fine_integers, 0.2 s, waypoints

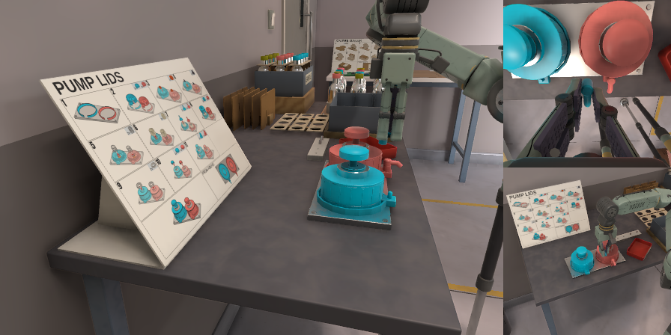R 545 105 129, 0 0 -100, -30 -95 0, 14. Base. Camera 793 804 315, 4 -94 -35, -100 -3 -2
54474,10508,12887,31024,-4726,76,1422,0,0,0

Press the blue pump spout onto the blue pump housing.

53724,12764,9887,31136,-4504,100,0,-10,-1,0
